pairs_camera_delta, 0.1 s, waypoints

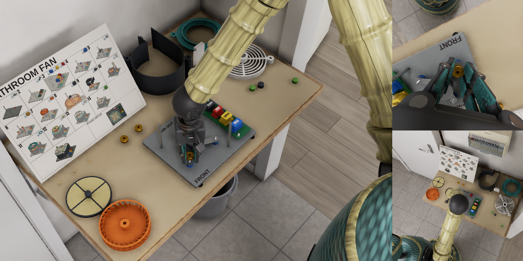R -19 66 1286, -1 59 81, -99 8 -7, 21. Base. Camera 2008, 0 -60 -80

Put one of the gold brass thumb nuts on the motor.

position x=+0 y=+4 z=+6 rotation rx=-0.5 ry=+0.1 rz=+0.3 grip=-21 | base forward=+0 left=+0 turn_left=+0.0
